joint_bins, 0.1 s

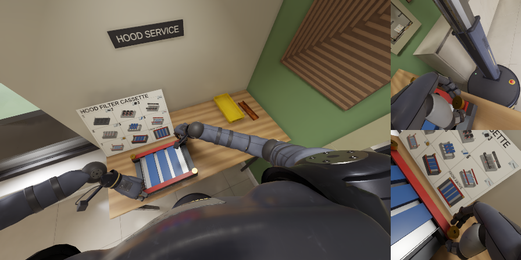R joints 25 28 -58 102 16 -61 33, 476 -57 85, 0 -1 -100, 89 46 -1, 32, tips 15 23 124, 24 70 125, 6 70 125, -10 40 60, -22 40 54. L joints 49 63 -95 115 94 -54 -88, 259 205 87, 0 1 -100, 60 80 1, 31, tips 15 -24 124, 23 -70 126, 7 -70 125, -10 -42 59, -22 -40 53. Torso joints 930. Base. Head -18 58. Camera 115 -21 746, 50 -16 -85, -31 -95 0

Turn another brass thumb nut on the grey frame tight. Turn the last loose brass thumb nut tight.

143 133 116 119 167 142 84 84 128 128 128 128 128 128 128 128 128 128 128 128 128 128 129 125 137 124 135 117 153 159 84 128 128 128 128 128 128 128 128 128 128 128 130 128 128 129 128 128 128 128 128 128
